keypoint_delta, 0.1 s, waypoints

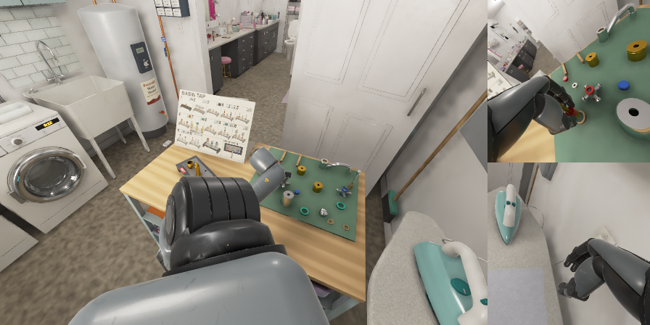R 519 442 -205, 0 100 0, 92 0 40, 34, tips 17 21 123, 26 72 125, 6 72 125, -15 72 121. L 110 611 561, 0 100 1, -32 1 -95, 13, tips 17 -31 123, 25 -62 124, 6 -59 124, -13 -42 57. Base. Head 77 43. Camera 1550, 0 68 74, 100 0 0

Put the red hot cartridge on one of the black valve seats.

R501500500494499498502500502t500501500i500500500m500500500r500500500 L477496512505500511497500487t501493498i500505499m500502499r500501501 B500500500 E497500
